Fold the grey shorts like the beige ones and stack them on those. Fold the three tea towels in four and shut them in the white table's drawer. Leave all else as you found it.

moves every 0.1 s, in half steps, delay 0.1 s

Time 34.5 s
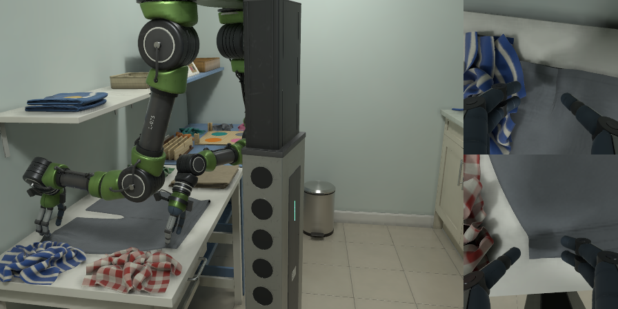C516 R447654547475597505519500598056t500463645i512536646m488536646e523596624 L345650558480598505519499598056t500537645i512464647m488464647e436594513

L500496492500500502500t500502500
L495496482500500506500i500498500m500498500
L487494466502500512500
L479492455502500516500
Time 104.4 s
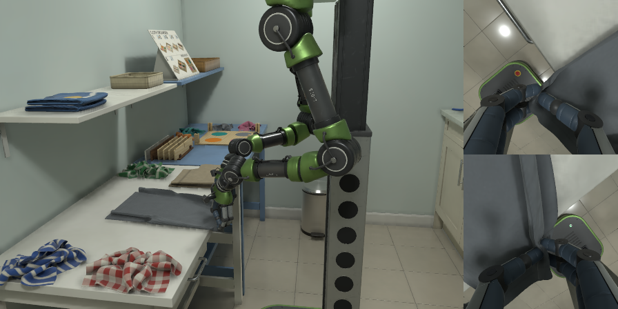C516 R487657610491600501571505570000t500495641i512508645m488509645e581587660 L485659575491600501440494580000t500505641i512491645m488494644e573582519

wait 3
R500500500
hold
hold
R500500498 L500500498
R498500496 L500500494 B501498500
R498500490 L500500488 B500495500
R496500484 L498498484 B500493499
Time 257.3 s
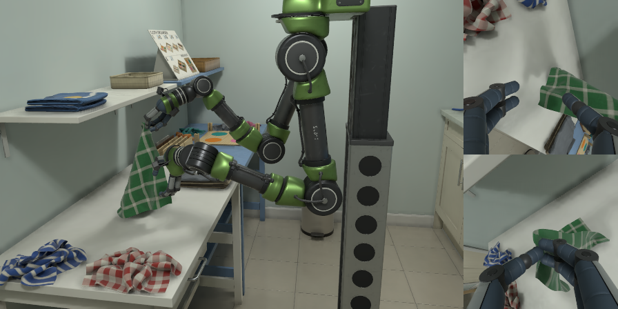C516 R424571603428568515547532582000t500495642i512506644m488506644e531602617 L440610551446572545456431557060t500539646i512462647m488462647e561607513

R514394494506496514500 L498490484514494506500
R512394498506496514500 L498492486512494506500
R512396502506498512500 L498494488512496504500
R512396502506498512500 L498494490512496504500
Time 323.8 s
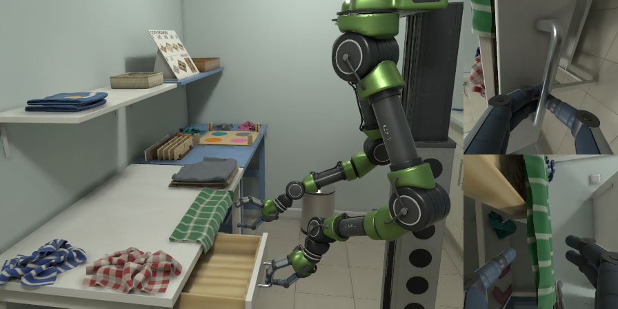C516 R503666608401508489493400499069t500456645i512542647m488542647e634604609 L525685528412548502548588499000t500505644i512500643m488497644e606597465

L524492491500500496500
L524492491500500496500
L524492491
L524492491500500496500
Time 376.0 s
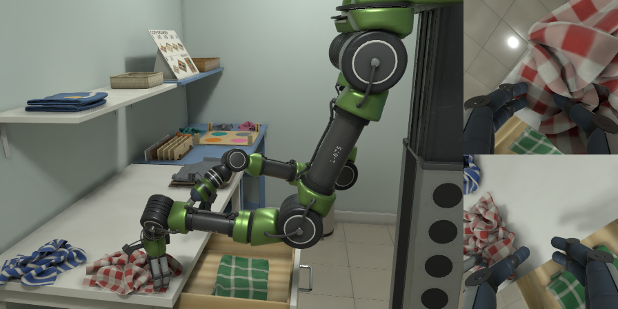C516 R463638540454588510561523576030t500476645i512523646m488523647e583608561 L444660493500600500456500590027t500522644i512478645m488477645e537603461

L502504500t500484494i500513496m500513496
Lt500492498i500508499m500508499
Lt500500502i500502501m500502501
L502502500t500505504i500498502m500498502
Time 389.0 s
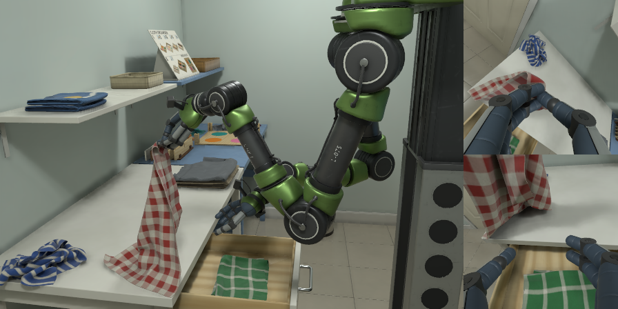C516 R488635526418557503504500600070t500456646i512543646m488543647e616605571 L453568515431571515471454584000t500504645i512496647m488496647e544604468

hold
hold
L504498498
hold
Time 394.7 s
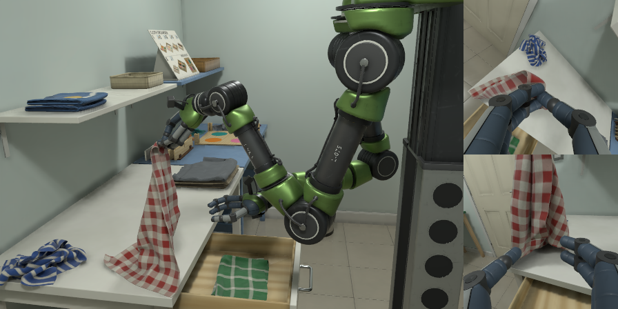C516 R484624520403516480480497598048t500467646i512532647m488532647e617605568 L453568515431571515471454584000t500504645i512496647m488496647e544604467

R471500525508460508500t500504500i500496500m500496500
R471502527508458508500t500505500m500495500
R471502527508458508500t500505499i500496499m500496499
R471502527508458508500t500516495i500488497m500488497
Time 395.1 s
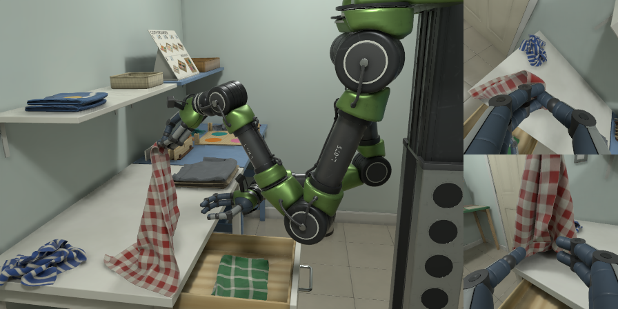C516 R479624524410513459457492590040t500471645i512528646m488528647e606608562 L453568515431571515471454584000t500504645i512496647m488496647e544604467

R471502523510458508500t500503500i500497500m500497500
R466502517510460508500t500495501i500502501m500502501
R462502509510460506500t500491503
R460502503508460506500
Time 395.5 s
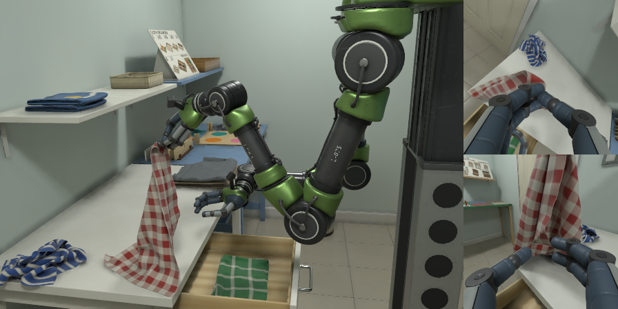C516 R473625527422512439438485577033t500475645i512525646m488525646e589609563 L453568515431571515471454584000t500504645i512496647m488496647e544604467

R460504501508458506500
R460504501508458508500
R460504499510460508500
R466502499508466506500
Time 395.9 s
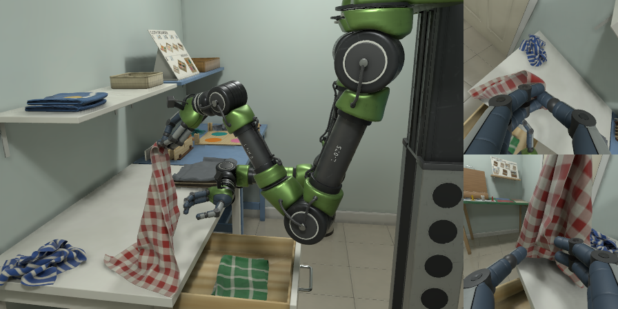C516 R467626527438512422422479559038t500472646i512527646m488527646e570606567 L453568515431571515471454584000t500504645i512496647m488496647e544604467

R474500499506474504500
R486498498504484502500
hold
hold
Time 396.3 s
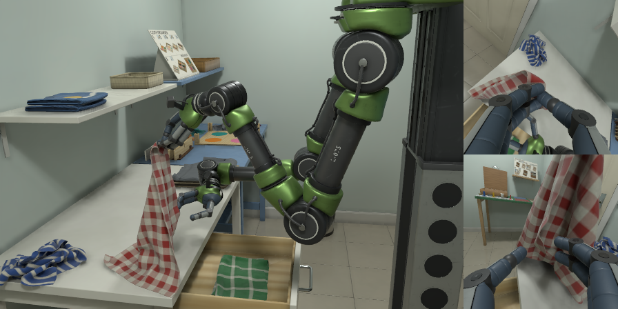C516 R462626527450513414415475546038t500472646i512527646m488527646e560603568 L453568515431571515471454584000t500504645i512496647m488496647e544604467

R502500500
hold
hold
R496500490
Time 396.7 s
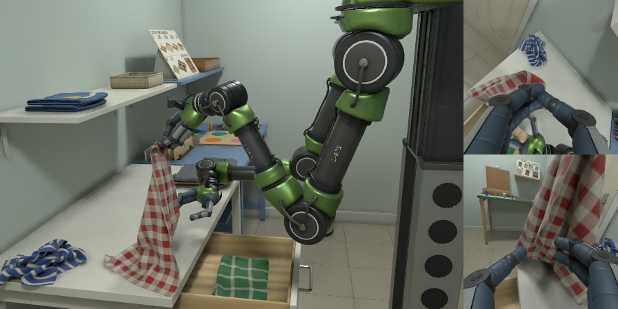C516 R462626527450514414415475545038t500472646i512527646m488527646e560603568 L453568515431571515471454584000t500504645i512496647m488496647e544604467

R491502480
R483504466
R477506459
R475506451
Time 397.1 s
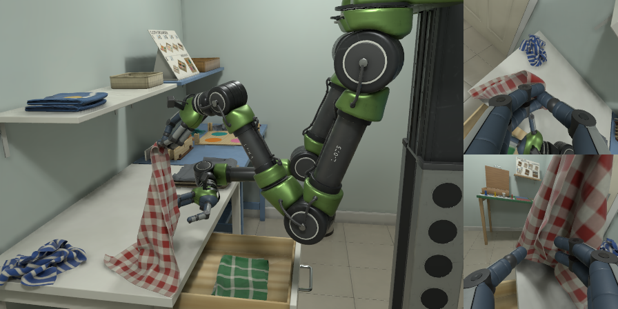C516 R460627523450514414415475545038t500472646i512527646m488527646e557602567 L453568515431571515471454584000t500504645i512496647m488496647e544604467

R475506451
R479506457
R483504466502500502500
R491502480
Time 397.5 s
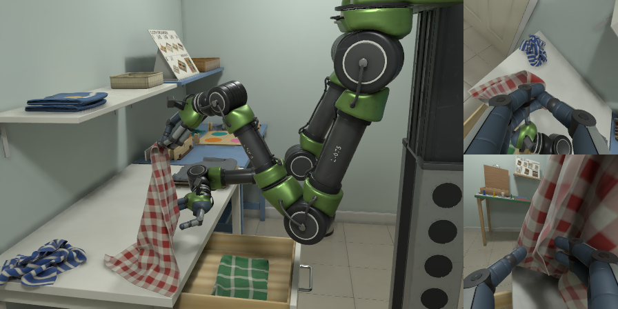C516 R455628515450514414415475545038t500472646i512527646m488527646e553601565 L453568515431571515471454584000t500504645i512496647m488496647e544604467

hold
R500498498
Rt500505499i500497500m500496500
Ri500496500
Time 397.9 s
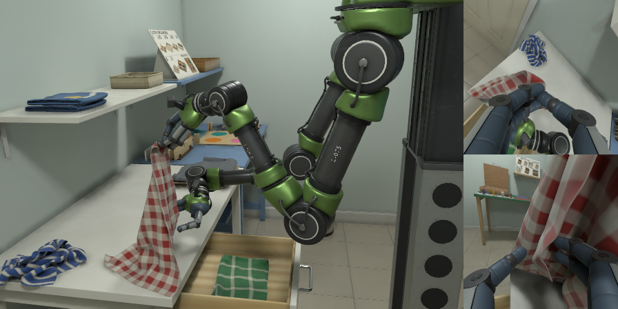C516 R455628514450514414415474545037t500473646i512526646m488526646e553600565 L453568515431571515471454584000t500504645i512496647m488496647e544604467

Rt500505500i500496500m500495500
Rt500504500i500496500m500496500
Rt500504500i500496500m500496500
Ri500498500m500498500
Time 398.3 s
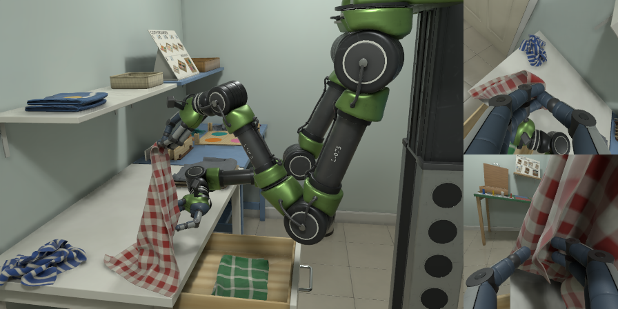C516 R455628514450514414415474545026t500479645i512521646m488521646e552600565 L453568515431571515471454584000t500504645i512496647m488496647e544604467

Rt500510497i500492498m500492498
Rt500502500i500498500m500498500
Rt500508497i500494498m500494498
Rt500501502i500498501m500498501
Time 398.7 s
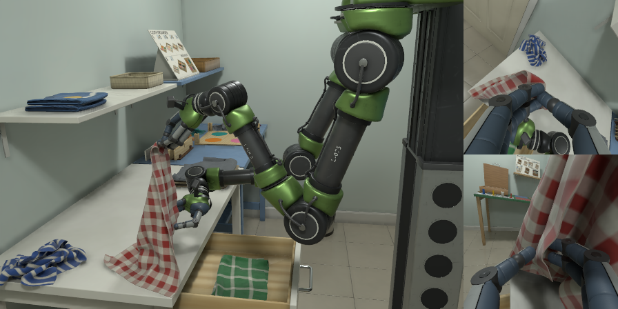C516 R455628514450514414415474545015t500484644i512517645m488516646e552600565 L453568515431571515471454584000t500504645i512496647m488496647e544604467

Rm500497501
Ri500498501
Rt500504499m500497500
Rt500513495i500491497m500491497
Rt500504500i500496500m500495500
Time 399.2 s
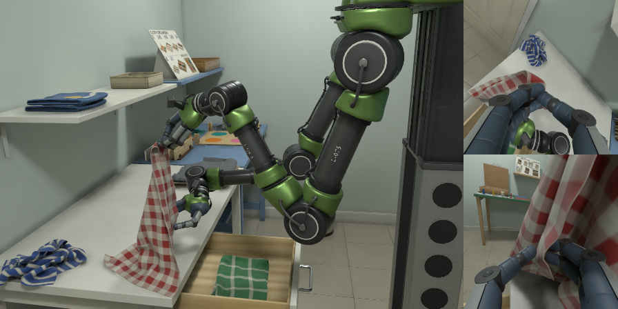C516 R455628514450514414415474545009t500488645i512514646m488513646e552600565 L453568515431571515471454584000t500504645i512496647m488496647e544604467

Rt500502502i500497501
Rt500499503i500499502m500498502
Rt500503501i500497501m500496501
Rt500505500i500495500m500495500
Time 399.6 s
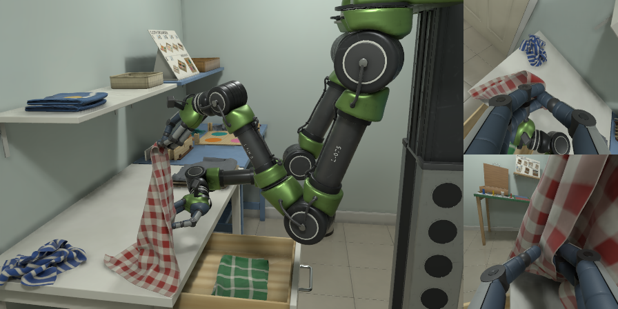C516 R455628514450514414415474545000t500492646i512510647m488508647e552600565 L453568515431571515471454584000t500504645i512496647m488496647e544604467

Rt500506500i500494500m500494500
Ri500494499m500494499
Rt500502499i500493499
Rt500510495i500492497m500491496
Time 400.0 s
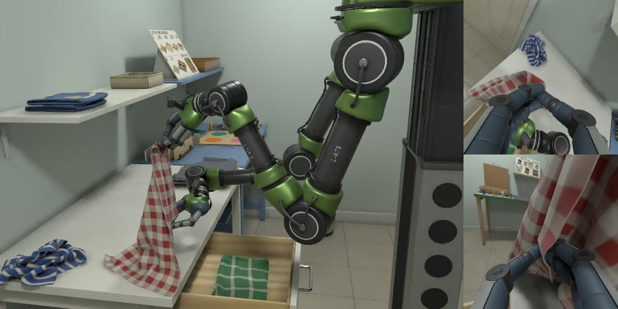C516 R455628514450514414415474545000t500493647i512506648m488505648e552600565 L453568515431571515471454584000t500504645i512496647m488496647e544604467

Rt500520489i500485493m500484492
Rt500528483i500479488m500478488
Rt500529482i500478488m500477487
hold
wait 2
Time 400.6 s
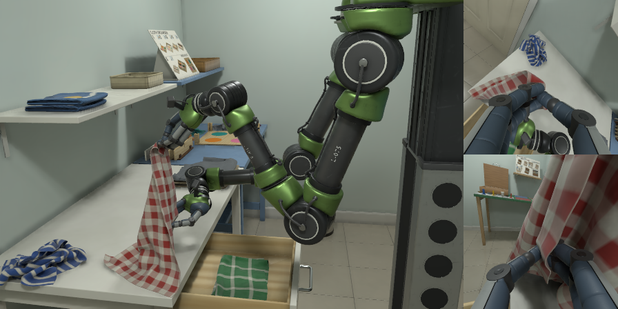C516 R455628514450514414415474545000t500497646i512504647m488504647e552600565 L453568515431571515471454584000t500504645i512496647m488496647e544604467

Rt500526483
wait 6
R506490512504502504500 L502496498500502502500
R513480524508506508500 L502492498498502504500
R519468543516512514500 L502486494
R526456555523516519500 L502480494496502506500
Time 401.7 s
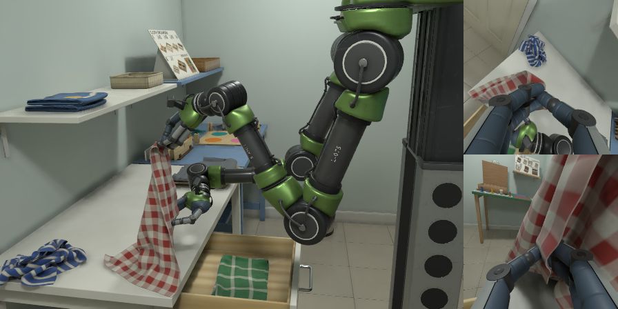C516 R456626517447516416417469546000t500497646i512504647m488504647e557602565 L453567515430570515473455585000t500504645i512496647m488496647e544604467

R528446563525518521500 L502478492496504506500
R528442563527518523500 L502478492496504506500
R528440559527518523500 L500480490496504504500
R526438557527518523500 L500480490496502504500
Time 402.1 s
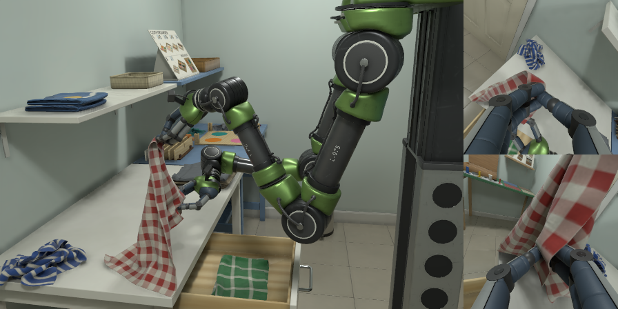C516 R460617528437521425427451548000t500497646i512504647m488504647e568606566 L453563513428568515476456586000t500504645i512497647m488496647e542604468

R524436555527518523500 L500478490498504506500
R522434553527518523500 L500478492498504506500
R520432551527518523500 L500478492496504506500
R517430548527518523500 L500478492496502506500
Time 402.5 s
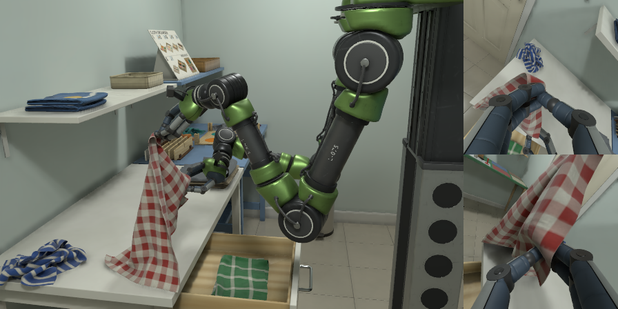C516 R463606538426522436440435546000t500497645i512504647m488504647e575607566 L452560512426566516479456587000t500504645i512497647m488496647e540603468

R515430548527518523500 L500478490496502506500
R515428546527518525500 L500478490496504506500
R513426544527518525500 L502478490
R509422544527520525500 L502478492496504506500
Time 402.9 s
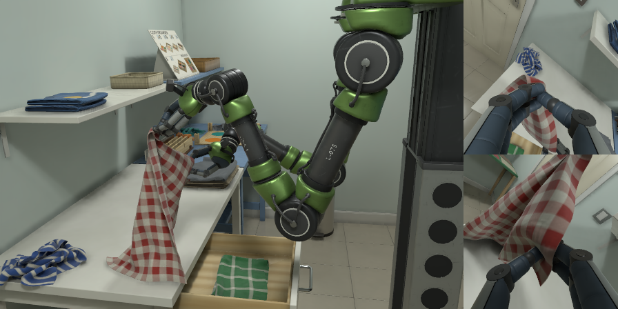C516 R465594546417521448455420540000t500497645i512504647m488504647e579608566 L452557511425564516482458589000t500503645i512497647m488496647e538602468

R507420542527520523500 L500478492
R505420542527520523500 L500480492496504506500
R503418540527518523500 L500478490496504506500
R501416538527518523500 L500478490496504506500
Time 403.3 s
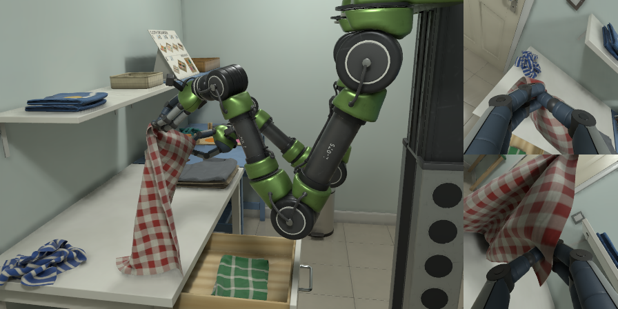C516 R466581554410516461470410531000t500497645i512503647m488504647e578608566 L451553509423562516485459590000t500503645i512497647m488496647e536601468

R499414534527518523500 L500478490496504506500
R499412530527518523500 L502478492
R497410528527518523500 L502478492498504506500
R495408524527518523500 L500478490498502506500
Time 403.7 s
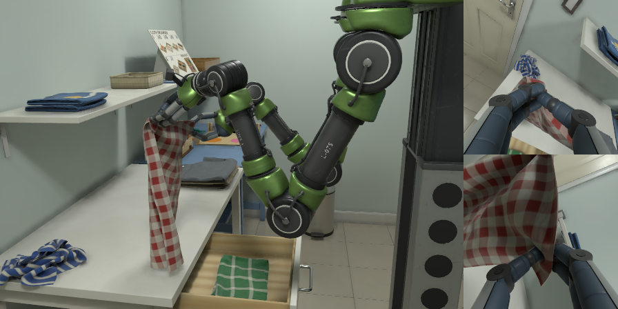C516 R465566560404509472486403518000t500497645i512503647m488504647e573607566 L451550508422560517489460591000t500503645i512497647m488496647e533600469

R493406518525518523500 L500480490496504506500
R492408510525518521500 L500480492
R492420506521516519500 L502484492496502504500
R494438502516512516500 L502486494498502504500
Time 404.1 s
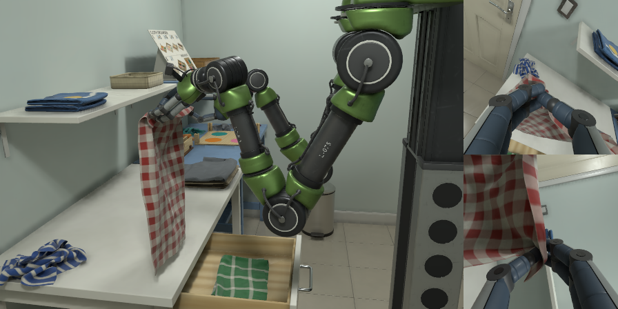C516 R463551563402500483499400505000t500497645i512503647m488504647e565605566 L451546507420558517491461592000t500503645i512497646m488496647e531599469

R498462502510508510500 L502492496
R500480500
hold
hold
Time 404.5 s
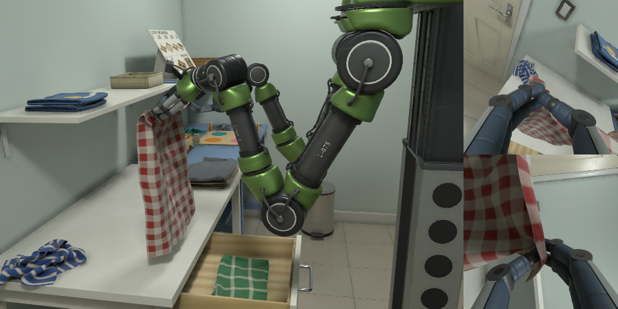C516 R463546563401497486503400501000t500497645i512503647m488504647e562604566 L451546506420557517492462592000t500503645i512497646m488496647e530599469

hold
hold
hold
hold
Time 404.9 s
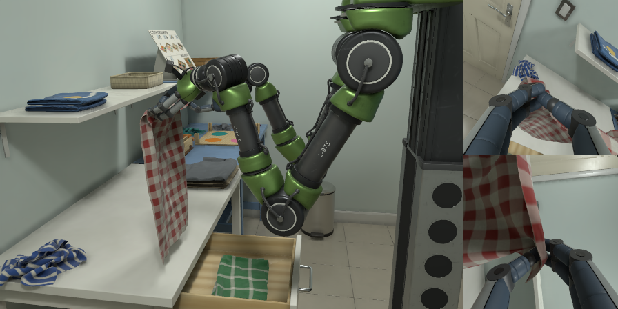C516 R462546563401497486503400501000t500497645i512503647m488504647e562604566 L451546506420557517492462592000t500503645i512497646m488496647e530599469

hold
hold
hold
hold
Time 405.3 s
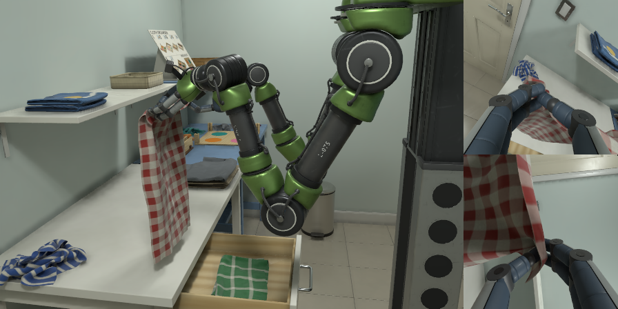C516 R462546563401497486503400501000t500497645i512503647m488504647e562604566 L451546506420557517492462592000t500503645i512497646m488496647e530599469

hold
hold
hold
hold
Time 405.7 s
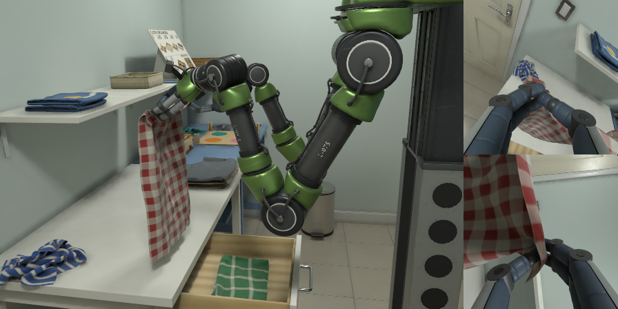C516 R462546563401497486503400501000t500497645i512503647m488504647e562604566 L451546506420557517492462592000t500503645i512497646m488496647e530599469

hold
hold
B500499500
B500495500
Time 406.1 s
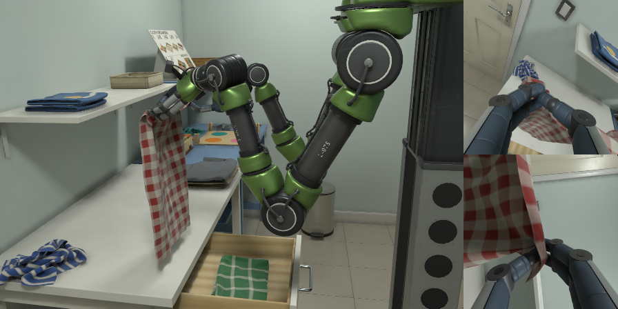C516 R462546563401497486503400501000t500497645i512503647m488504647e562604566 L451546506420557517492461592000t500503645i512497646m488496647e530599469

B499486500
B498476500
B497467500
B496458500
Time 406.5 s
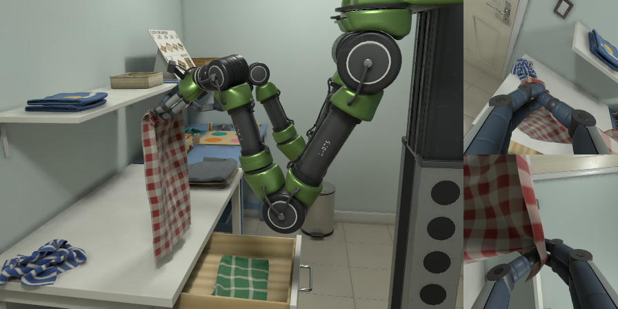C516 R465546571401497486503400500000t500497645i512503647m488504647e565604575 L453546514420557517492461592000t500503645i512497646m488496647e533599478

B496451500
B495445500
B495440499
B495436500
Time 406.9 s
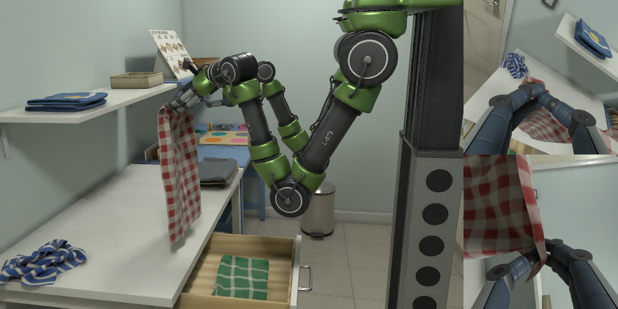C516 R472546594401497486503400500000t500497645i512503647m488504647e572604597 L460546537420557517493461592000t500503645i512497646m488496647e539599500

B495434500
B494433500
B494433499
B494435500
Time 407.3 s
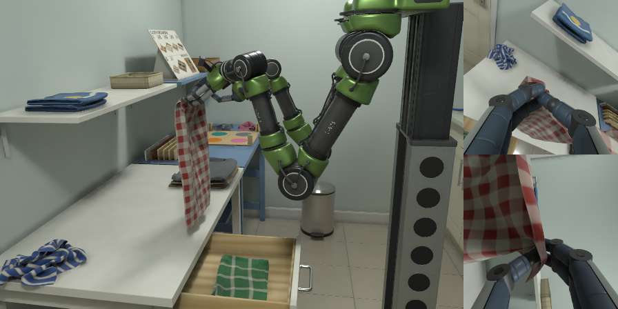C516 R480546622401497486503400501000t500497645i512503647m488504647e580604625 L468546566420557517493462592000t500503645i512497646m488496647e548599528

B495438500
B495442500
B496448499
B496455500
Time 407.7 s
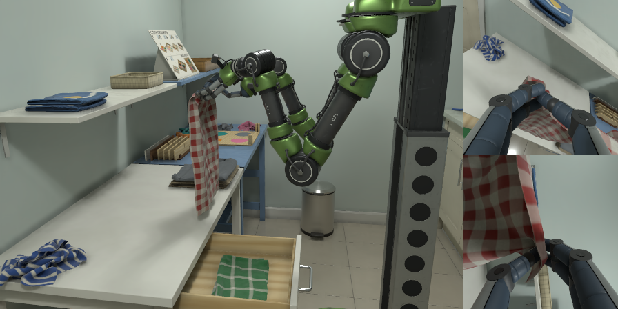C516 R487546647401497486503400501000t500497645i512503647m488504647e587604649 L475546591420557517493462592000t500503645i512497646m488496647e555599552

B497462500
B498470500
B498480500
B499490500
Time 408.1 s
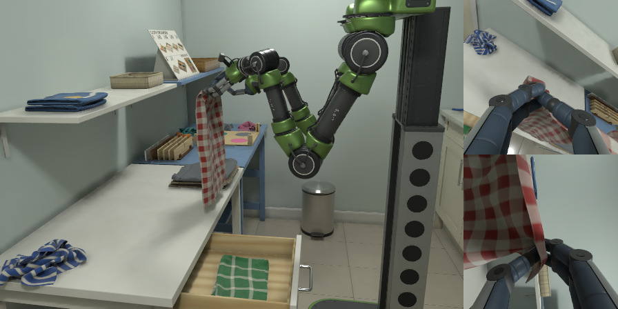C516 R491546660401497486503400501000t500497645i512503647m488504647e591604662 L479545604420557517493462592000t500503645i512497646m488496647e559599565

hold
hold
hold
hold
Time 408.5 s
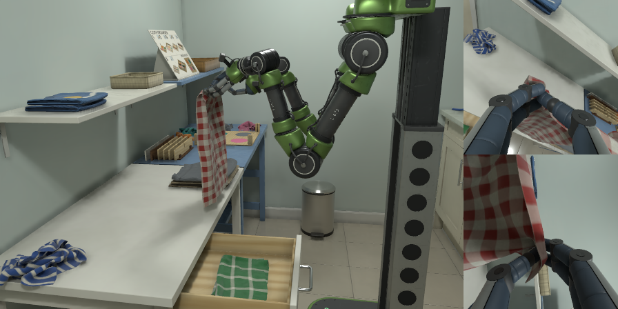C516 R491546659401497486503400500000t500497645i512503647m488504647e591604663 L479546603420557517492461592000t500503645i512497646m488496647e559599565

hold
hold
hold
hold
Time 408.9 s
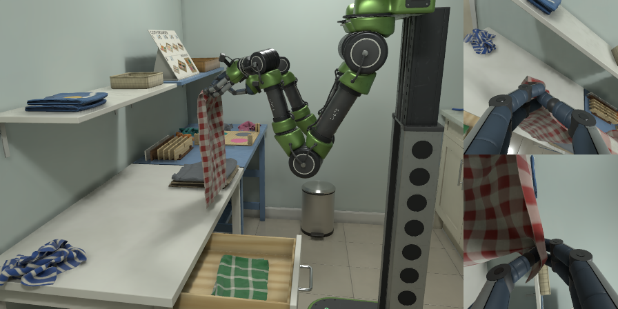C516 R491546660401497486503400501000t500497645i512503647m488504647e591604663 L479546604420557517493462592000t500503645i512497646m488496647e559599566

hold
hold
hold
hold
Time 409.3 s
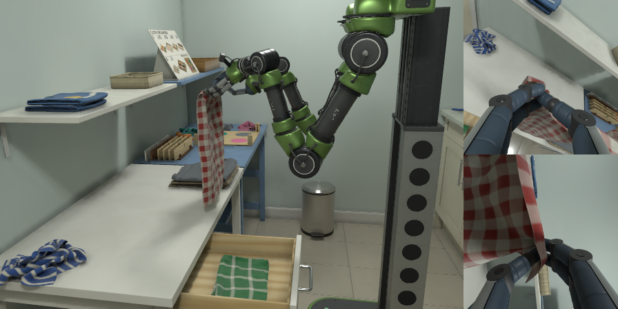C516 R491546660401497486503400501000t500497645i512503647m488504647e591604663 L479546603420557517493461592000t500503645i512497646m488496647e559599566

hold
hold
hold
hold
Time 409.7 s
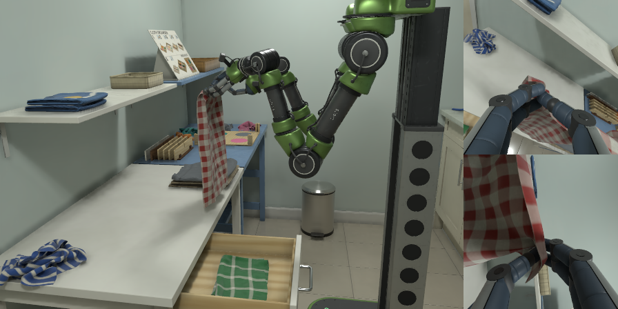C516 R491546660401497486503400501000t500497645i512503647m488504647e591604663 L479546603420557517493462592000t500503645i512497646m488496647e559599565

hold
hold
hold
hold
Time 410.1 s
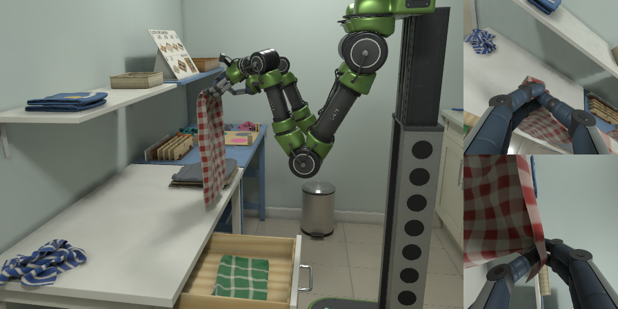C516 R491546660401497486503400501000t500497645i512503647m488504647e591604663 L479546603420557517493462592000t500503645i512497646m488496647e559599565

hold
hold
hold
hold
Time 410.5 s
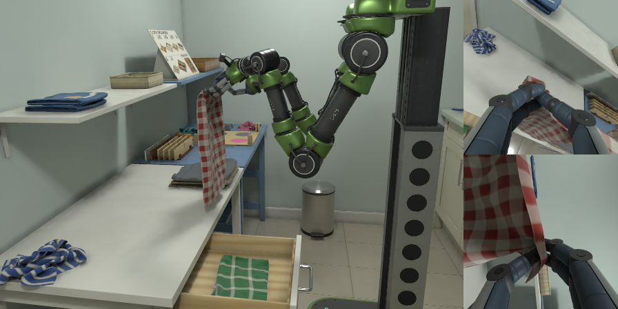C516 R491546660401497486503400501000t500497645i512503647m488504647e591604663 L479546603420557517493462592000t500503645i512497646m488496647e559599565

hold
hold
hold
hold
R510504496500494500500 L510502496498500494500
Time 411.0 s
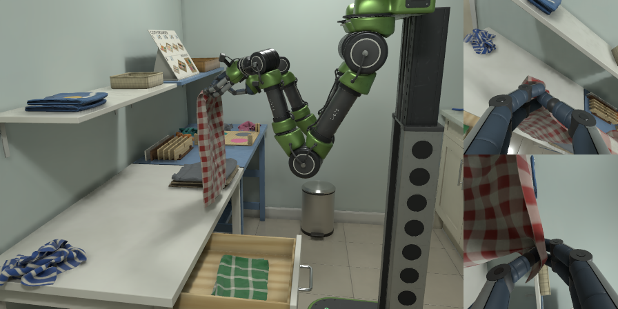C516 R491546660401497486503400501000t500497645i512503647m488504647e591604663 L479546603420557517493462592000t500503645i512497646m488496647e559599565

R518510491500486500500 L518508489498500488500
R530518485500476500500 L530514485495500480500
R537522481502470498500 L535520481493500474500
R539530479502468496500 L535528479493500474500
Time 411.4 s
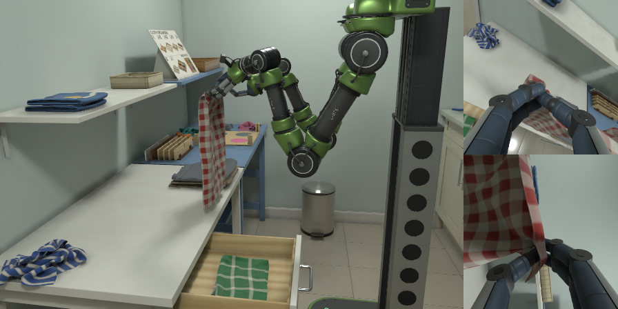C516 R495549658403497475503400501000t500497645i512503647m488504647e595605664 L483548602426565516489464593000t500503645i512497647m488496647e557598566

R535536481502472494500 L531538481493500476500
R528546483502480492500 L526546483495500480500
R522552487504488492500 L520552487498500484500
R514556492504496490500 L512556490498500490500
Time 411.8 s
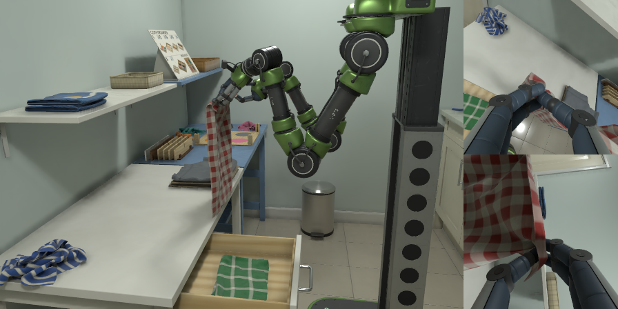C516 R500556655407502463498400500000t500497645i512503647m488504647e601607664 L488556599434574514485469594000t500503645i512497647m488496647e559599564

R508556496506502488500 L506558494498500494500
R498554498506506488500 L498556498
R490548502506508488500 L488550502
R474534505504510490500 L472536505
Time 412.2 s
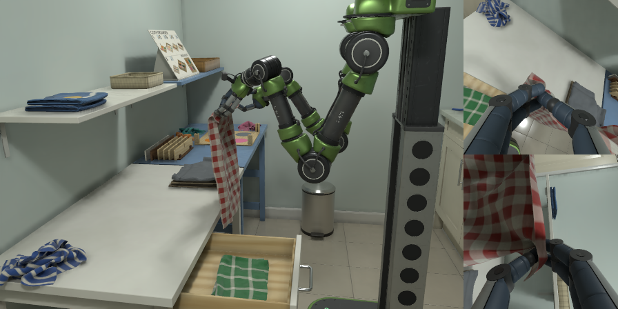C516 R500566654407509465492400497000t500497645i512503647m488504647e606608662 L487565598436576514484470594000t500503645i512497647m488496647e567603561

R458520509502512492500 L458522509502500504500
R446512510502514494500 L448512512
R444510512502514496500 L444510512502500506500
R444508512502514496500 L444510512
